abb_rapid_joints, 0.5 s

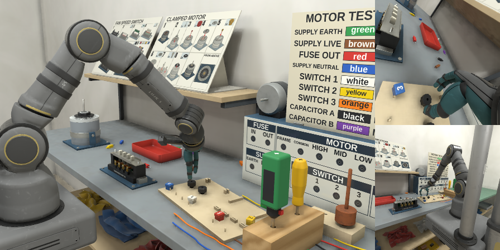R joints 16 28 -1 107 57 38 -102, 511 -30 55, 0 0 -100, 75 66 0, 43, tips 13 11 105, 20 67 106, 5 67 105. Torso joints 502. Base. Camera -135 -810 442, 61 76 -23, 78 -63 0
MoveAbsJ [15.6,27.8,-0.7,107.3,57.5,37.6,-102.2], vmax, fine, tool0;
g_MoveTo 43.3;
Set_thumb [12.6,11.2,104.6];
Set_index [19.9,67.0,105.5];
Set_middle [5.4,67.2,105.4];
Set_torso [501.8];
Set_base [0.0,0.0,0.0];

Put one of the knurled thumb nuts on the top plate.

MoveAbsJ [16.9,31.6,0.7,107.1,59.8,35.4,-106.6], vmax, fine, tool0;
g_MoveTo 43.5;
Set_thumb [12.9,11.3,104.6];
Set_index [19.9,67.2,105.5];
Set_base [0.0,0.2,0.0];
